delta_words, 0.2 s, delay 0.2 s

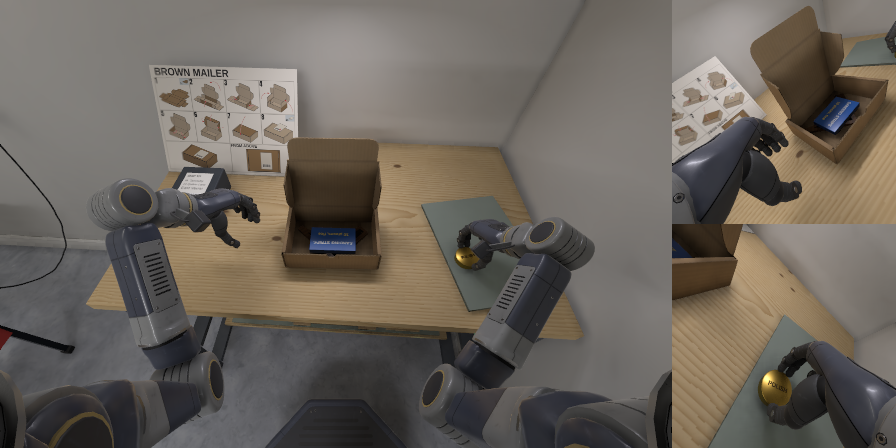R 323 585 365, 0 100 0, -14 0 99, 47, tips 15 15 124, 24 77 125, 6 78 125, -10 40 66, -22 39 60. L -199 496 371, 23 97 0, -43 10 -90, 53, tips 15 -13 125, 21 -81 126, 4 -81 125, -12 -81 122, -28 -84 109. Base. Head 0 52. Camera 1473, 0 79 62, 100 0 0

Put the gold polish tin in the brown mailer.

R down 12 tipaway 0 close 12t500508499i499496499m500496499r500500496l501500496 L right 0 open 1t500500500i500500500m500500500r500500500l500500500 B500500500
